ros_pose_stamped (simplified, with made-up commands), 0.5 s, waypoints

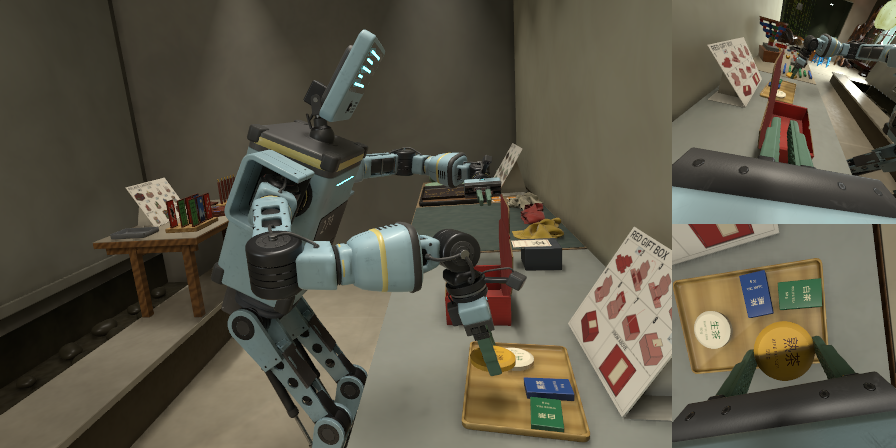R 534 -443 101, 27 2 -96, 8 -100 0, 76. L 530 220 250, 8 -96 -26, -100 -8 0, 11. Base. Camera 535 -1250 546, -31 93 -22, 95 29 -11
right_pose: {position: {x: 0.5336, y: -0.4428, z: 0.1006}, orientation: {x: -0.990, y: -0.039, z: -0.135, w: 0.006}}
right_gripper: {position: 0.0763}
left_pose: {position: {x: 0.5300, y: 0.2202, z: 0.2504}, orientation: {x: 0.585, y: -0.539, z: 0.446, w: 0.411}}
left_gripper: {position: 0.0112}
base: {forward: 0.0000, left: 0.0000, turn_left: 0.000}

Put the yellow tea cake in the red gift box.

right_pose: {position: {x: 0.4891, y: -0.2494, z: 0.1175}, orientation: {x: -0.990, y: -0.039, z: -0.132, w: 0.005}}
right_gripper: {position: 0.0700}
left_pose: {position: {x: 0.5300, y: 0.2203, z: 0.2500}, orientation: {x: 0.585, y: -0.539, z: 0.446, w: 0.411}}
base: {forward: 0.0001, left: -0.0001, turn_left: 0.000}
